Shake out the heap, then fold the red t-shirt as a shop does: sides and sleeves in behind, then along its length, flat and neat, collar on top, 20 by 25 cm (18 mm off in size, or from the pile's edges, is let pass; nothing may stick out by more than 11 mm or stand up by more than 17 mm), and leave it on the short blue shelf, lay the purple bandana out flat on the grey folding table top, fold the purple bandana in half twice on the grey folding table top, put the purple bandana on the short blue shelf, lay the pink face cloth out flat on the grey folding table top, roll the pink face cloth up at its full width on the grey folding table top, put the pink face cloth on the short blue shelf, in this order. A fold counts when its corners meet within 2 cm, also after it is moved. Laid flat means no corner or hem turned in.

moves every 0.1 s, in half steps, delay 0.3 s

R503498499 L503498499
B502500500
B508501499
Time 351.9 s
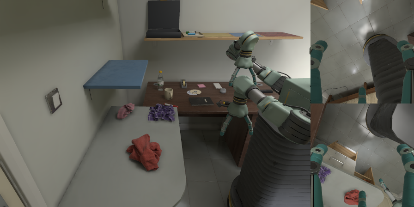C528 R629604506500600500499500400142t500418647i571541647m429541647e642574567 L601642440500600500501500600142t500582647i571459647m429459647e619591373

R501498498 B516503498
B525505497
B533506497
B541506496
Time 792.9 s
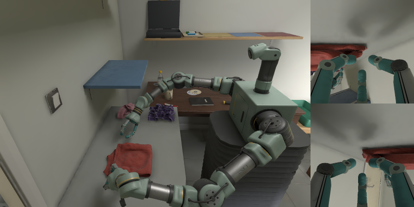C528 R452676475450559436563474427030t500477647i520512647m480511647e542611533 L450676397455561566431523432030t500523647i520489646m480488646e547651356

R513494505502496505500t500496500i503502500m497502500 L505494503498500499500t500505500i504497500m496498500
R524490511505490512500t500488500i510506500m489506500 L506490506496500498500t500513500i511493500m489494500
R539482517509482521500t500482500i515509500m485509500 L510486508493498496500t500520500i518489500m482490500
R550478521511476529500 L512484511489498494500t500524500i522487500m478487500
R558476523513472534500t500493500 L514482512489498492500t500526500i524486500m476486500
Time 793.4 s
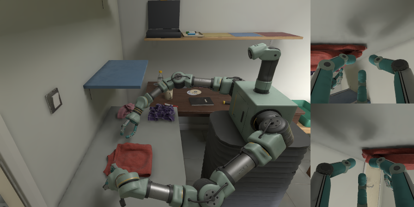C528 R452676475450559436563474427031t500476647i521512647m480512647e542611534 L450676397455561566431523432031t500524647i520489646m480488646e547651356

R560476524515472535500 L512480511489498492500t500524500i524486500m476486500
R561476522515470535500 L511482513489498492500t500523500i523487500m477487500
R562478520515470535500 L511482513489498492500
R561478517515472535500 L514482517489498492500t500510499
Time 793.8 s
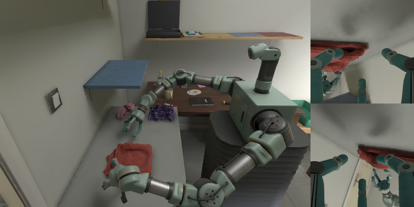C528 R460673478450555433576492436065t500459647i535520647m465520647e547610544 L452674398457566562432522430094t500556647i547473647m453473647e546649355

R559480516515474535500 L515478519488498489500t500506499
R559480514514474537500 L517478523488498489500
R560480512514474537500 L516476525486498488500t500501500
R560482512514472537500 L516480525485498490500
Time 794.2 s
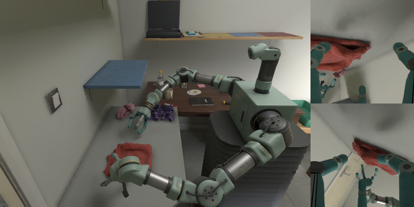C528 R470669481450551430585514449066t500459647i536521647m465521647e554610555 L453671400460572557434520427136t500576647i566462647m434462647e545646355

R560482512516474538500 L516480525485498490500
R560486512516474538500 L516482525485498490500t500499500
R560488510516476538500 L517482527486498488500
R559490509514476537500 L518482530484498487500
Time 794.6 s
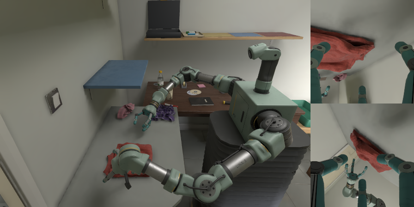C528 R478667483450547427586534462066t500459647i536521647m465521647e561611564 L455669404464578551436519425138t500578646i566462647m434462647e543642356

R559490509513476539500 L516482534483496486500
R559490509513476539500 L516484534483496486500
R559492509513476539500 L516486534483496486500
R559492509515478540500 L517488536483498486500
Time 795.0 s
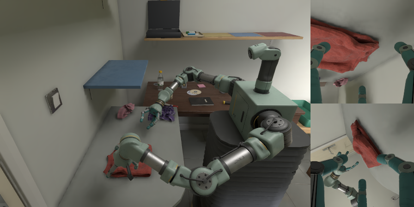C528 R488665485451543424581555479066t500459647i536521647m465521647e568614572 L458666408469584544438517423137t500577646i566462647m434462647e540637359

R559494509515478540500 L515490535483498486500
R559496509514480542500 L515492535483498486500
R560500508512480541500 L516494534483496486500
R560502508512480541500 L516496534483496486500
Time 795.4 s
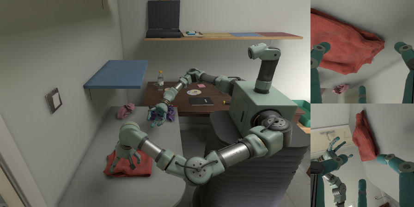C528 R499663487452538420566575496066t500459647i536521647m465521647e576619578 L461664414476591533441513420137t500577646i566462647m434462647e536631364

R558502507514480542500 L516496534483496486500
R558504507514480542500 L516498534483498486500
R558504507514480542500 L513496534483498486500e485458565
R558506507512482541500 L512498532484498487500e488462564
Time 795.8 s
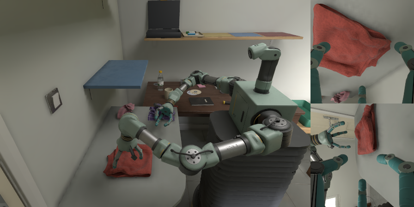C528 R507664488453533418548587508066t500459647i536521647m465521647e585625582 L463664419482595524444510418137t500577646i566462647m434462647e533626372

R558506507513482543500 L513498530485498490500
R559508505513484543500 L511500529487498491500
R559510505512484545500 L511506529489498492500
R559514505510484544500 L510510528489498492500
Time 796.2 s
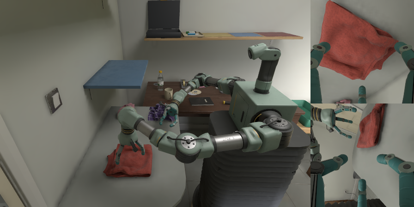C528 R518665490455528415522595520066t500459647i536521647m465521647e594632586 L465664426491599513446506416137t500577646i566462647m434462647e531619381

R558516507510484544500 L511514526489498492500
R556516506513484543500 L510514524489498492500
R557516504513484543500 L509514521490498492500
R557516504512486545500 L508516515
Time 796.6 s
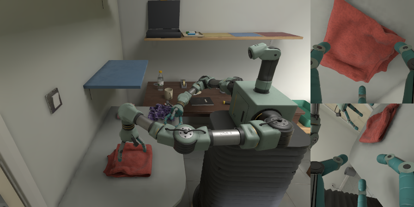C528 R528667491457523413494596528066t500459647i536521647m465521647e604638588 L467666431496600505447502415137t500577646i566462647m434462647e530616390

R559518505510488544500 L507516513
R559518505509488546500 L506518510
R559518505511488547500 L507518508
R556520506511488547500 L506520506
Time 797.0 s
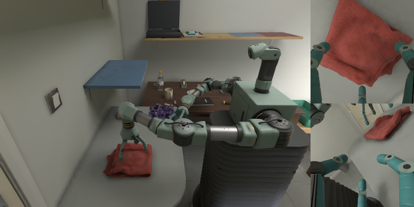C528 R537670492459518411468589533066t500459647i536521647m465521647e613643588 L468668434500600500448500415137t500577646i566462647m434462647e530615399

R556520506510490544500 L504522505
R548518504509490537500 L505520503500500500500
R538514502507492529500e538526489 L504516502e500500513
R522508501506494519500
